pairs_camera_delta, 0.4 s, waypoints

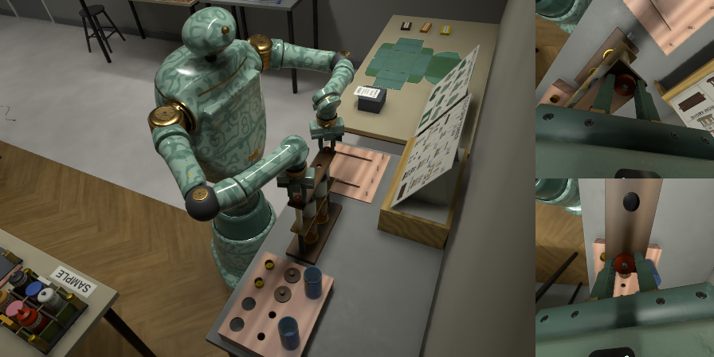R 96 64 1189, 11 69 72, 98 4 -19, 29. L 212 -105 1334, 12 69 71, 99 -13 -4, 29. Base. Camera 1234, -11 -69 -72

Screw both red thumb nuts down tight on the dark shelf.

R: position x=+0 y=+0 z=+0 rotation rx=+2.3 ry=+13.7 rz=+14.3 grip=-29 | L: position x=-2 y=+0 z=+1 rotation rx=+2.4 ry=+12.8 rz=+14.0 grip=-29 | base forward=+0 left=+0 turn_left=+0.0
